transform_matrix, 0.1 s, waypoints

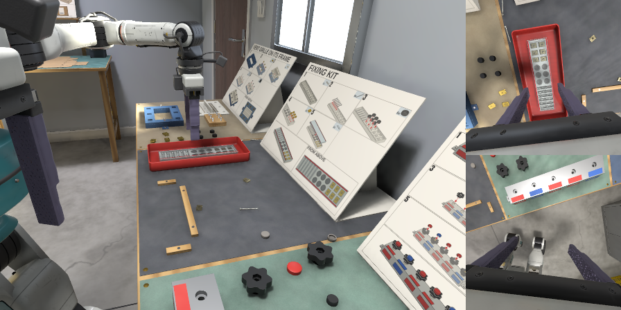R 342 -150 213, 0 0 -100, 0 -100 0, 128. L 329 484 88, 0 0 -100, 43 -90 0, 72. Base. Camera 567 -304 412, -13 89 -44, 99 16 3
right matrix: 1.000 0.000 0.000 0.342 0.000 -1.000 0.002 -0.150 0.000 -0.002 -1.000 0.213; gripper: 0.128
left matrix: 0.903 0.430 0.003 0.329 0.430 -0.903 0.003 0.484 0.004 -0.001 -1.000 0.088; gripper: 0.072
base: 0.000 0.000 0.000

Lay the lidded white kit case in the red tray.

right matrix: 1.000 0.000 0.001 0.342 0.000 -1.000 0.002 -0.149 0.001 -0.002 -1.000 0.213
left matrix: 0.907 0.422 -0.002 0.299 0.422 -0.907 0.001 0.469 -0.002 -0.002 -1.000 0.104
